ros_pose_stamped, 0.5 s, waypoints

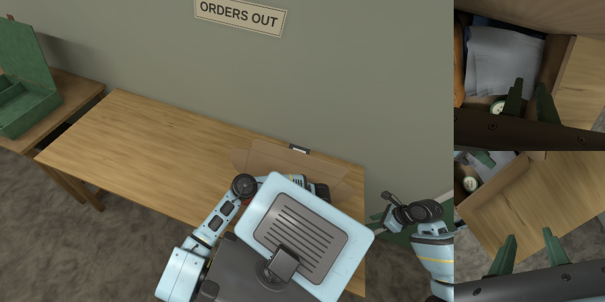R 502 -365 225, 6 26 -96, 93 -38 -4, 40. L 502 -163 102, 5 -17 -98, -1 -98 17, 20. Base. Camera -15 126 1071, 58 17 -79, 35 -93 6
right_pose: {position: {x: 0.5016, y: -0.3650, z: 0.2253}, orientation: {x: -0.824, y: -0.551, z: -0.099, w: 0.090}}
right_gripper: {position: 0.0400}
left_pose: {position: {x: 0.5017, y: -0.1635, z: 0.1021}, orientation: {x: 0.996, y: -0.002, z: 0.025, w: 0.087}}
left_gripper: {position: 0.0203}
base: {forward: 0.0000, left: 0.0000, turn_left: 0.000}

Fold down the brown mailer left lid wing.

right_pose: {position: {x: 0.5016, y: -0.3649, z: 0.2253}, orientation: {x: -0.824, y: -0.551, z: -0.099, w: 0.090}}
left_pose: {position: {x: 0.5002, y: -0.1576, z: 0.1241}, orientation: {x: 0.996, y: -0.002, z: 0.025, w: 0.087}}
base: {forward: 0.0000, left: 0.0001, turn_left: 0.000}
